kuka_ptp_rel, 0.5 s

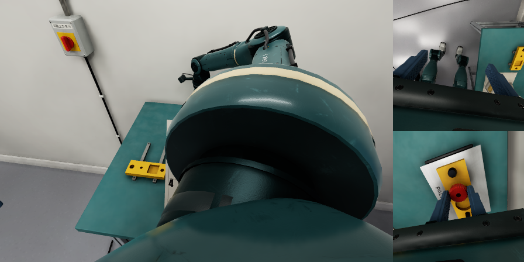R joints 15 89 -46 63 104 -62 140, 291 -690 64, 0 -1 -100, 18 -98 1, 33. L joints 80 8 -66 93 81 -113 82, 416 -21 287, 0 0 -100, 0 -100 0, 110. Torso joints 451. Base. Head -68 44. Camera 60 -76 582, 27 -66 -70, -93 -38 0

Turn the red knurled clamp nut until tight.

R: PTP_REL {A1 -0.06, A2 -0.13, A3 0.27, A4 0.06, A5 -0.55, A6 -0.20, A7 25.12}
R: GRIP(0.0)
